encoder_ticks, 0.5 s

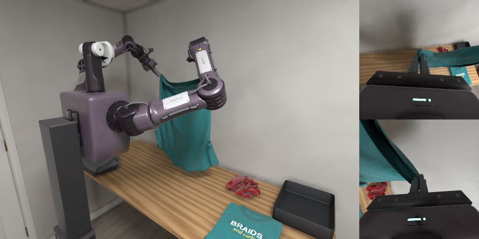R joints 119 54 -73 95 -69 -6 -142, 630 -204 764, 85 30 -43, 47 -8 88, 2. L joints 148 38 -106 83 -76 19 -51, 596 182 770, 68 -19 -70, -21 -98 6, 5. Torso joints 914. Base. Camera -324 -789 779, 74 63 -24, 65 -76 0
3404,2666,1214,3126,1259,1983,435,2,3732,2481,839,2990,1188,2269,1473,5,914,0,0,2048

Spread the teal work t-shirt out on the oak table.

3402,2565,1193,2868,1314,2062,306,1,3799,2456,851,3037,1174,2308,1721,7,913,0,0,2048
